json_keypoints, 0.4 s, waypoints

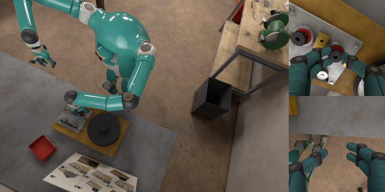R 408 -245 209, -1 0 -100, 33 -94 0, 36, tips 0 -27 146, 12 26 147, -12 26 147. L 495 96 98, 0 0 -100, -61 79 0, 14, tips 0 16 145, 12 -17 146, -12 -15 145. Base. Camera 612 509 1103, -43 -15 -89, -59 80 14
{"right": {"points": [408.8, -244.9, 328.8, 398.4, -218.3, 209.0, 416.8, -271.4, 208.7], "thumb": [0.0, -26.8, 145.6], "index": [11.5, 26.5, 146.7], "middle": [-11.5, 26.5, 146.7]}, "left": {"points": [494.3, 96.0, 218.3, 484.3, 109.7, 98.3, 505.4, 82.3, 98.4], "thumb": [0.0, 15.7, 145.3], "index": [11.5, -17.2, 146.5], "middle": [-11.5, -14.6, 145.4]}, "base": [0.0, 0.0, 0.000]}

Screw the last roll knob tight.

{"right": {"points": [408.9, -245.0, 328.6, 398.4, -218.5, 208.8, 416.8, -271.3, 208.5], "thumb": [0.0, -26.1, 145.4], "index": [11.5, 26.9, 146.8], "middle": [-11.5, 26.1, 146.6]}, "left": {"points": [494.7, 95.4, 219.2, 482.0, 112.6, 99.1, 508.9, 77.9, 99.3], "thumb": [0.0, 21.1, 145.1], "index": [11.5, -22.4, 145.9], "middle": [-11.5, -19.8, 145.0]}, "base": [-0.1, 0.0, 0.000]}
